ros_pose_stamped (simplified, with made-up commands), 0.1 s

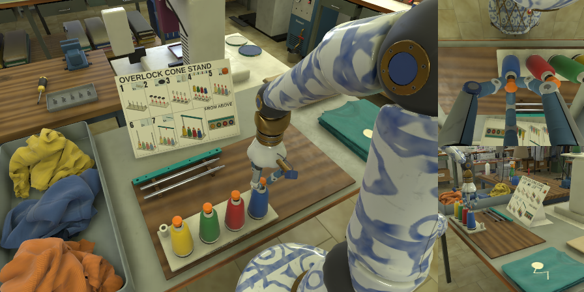R 364 -42 178, -1 0 -100, 51 86 0, 19, tips 0 -17 145, 15 9 145, -16 9 146. Base. Camera 28 261 732, 63 -33 -70, -47 -88 -1
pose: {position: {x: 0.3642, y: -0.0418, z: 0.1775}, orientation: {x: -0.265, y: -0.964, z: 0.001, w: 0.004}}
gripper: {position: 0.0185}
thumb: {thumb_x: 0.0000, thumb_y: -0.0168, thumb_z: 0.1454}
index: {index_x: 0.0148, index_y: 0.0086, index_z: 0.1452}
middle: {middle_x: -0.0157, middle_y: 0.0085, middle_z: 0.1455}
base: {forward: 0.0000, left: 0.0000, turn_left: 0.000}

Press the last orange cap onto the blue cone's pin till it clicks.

pose: {position: {x: 0.3642, y: -0.0417, z: 0.1743}, orientation: {x: -0.265, y: -0.964, z: 0.001, w: 0.004}}
gripper: {position: 0.0036}
thumb: {thumb_x: 0.0000, thumb_y: -0.0115, thumb_z: 0.1426}
index: {index_x: 0.0082, index_y: 0.0041, index_z: 0.1418}
middle: {middle_x: -0.0092, middle_y: 0.0039, middle_z: 0.1424}
base: {forward: 0.0000, left: -0.0001, turn_left: 0.000}
